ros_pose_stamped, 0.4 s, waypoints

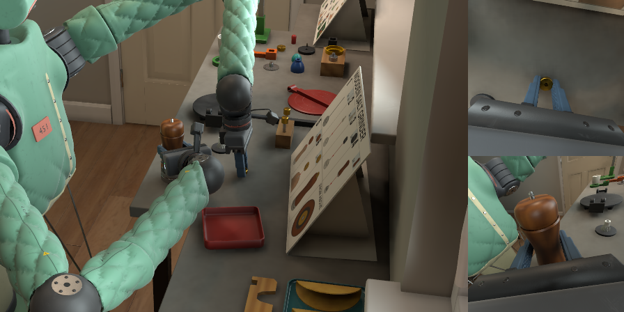R 459 16 84, -57 80 -20, 81 58 0, 48. L 623 70 16, 12 0 -99, 0 -100 0, 22. Camera 902 -1561 1020, -16 85 -50, 98 19 2
right_pose: {position: {x: 0.4592, y: 0.0162, z: 0.0840}, orientation: {x: -0.355, y: -0.688, z: -0.290, w: 0.563}}
right_gripper: {position: 0.0484}
left_pose: {position: {x: 0.6226, y: 0.0698, z: 0.0157}, orientation: {x: -0.998, y: 0.000, z: -0.060, w: 0.002}}
left_gripper: {position: 0.0224}

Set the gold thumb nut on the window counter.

right_pose: {position: {x: 0.4592, y: 0.0161, z: 0.0842}, orientation: {x: -0.355, y: -0.688, z: -0.291, w: 0.563}}
right_gripper: {position: 0.0376}
left_pose: {position: {x: 0.6222, y: 0.0698, z: 0.0149}, orientation: {x: -0.998, y: 0.000, z: -0.060, w: -0.002}}
left_gripper: {position: 0.0424}
